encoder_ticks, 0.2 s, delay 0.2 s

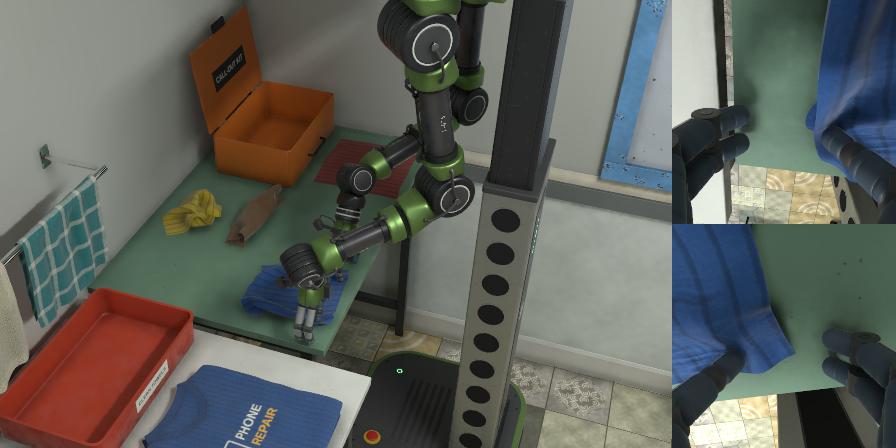R joints -56 -8 86 26 -50 134, 254 92 20, 1 -6 -100, 0 -100 6, 56, tips 0 -38 145, 12 35 146, -12 36 147. L joints 42 -19 96 27 -101 47, 254 322 20, 0 7 -100, 0 -100 -7, 52, tips 0 36 145, 12 -33 146, -12 -33 146. Torso joints 789. Base. Camera -278 1647 1401, 27 -75 -60, -94 -34 1
1411,1952,3032,2339,1483,3572,56,0,-38,145,12,35,146,-12,36,147,2529,1827,3137,2351,898,2583,52,0,36,145,12,-33,146,-12,-33,146,789,0,0,2048

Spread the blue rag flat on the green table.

1407,1956,3024,2324,1476,3582,42,0,-33,145,12,35,146,-12,36,147,2525,1825,3138,2343,908,2586,51,0,34,146,12,-34,147,-12,-34,147,788,0,0,2048
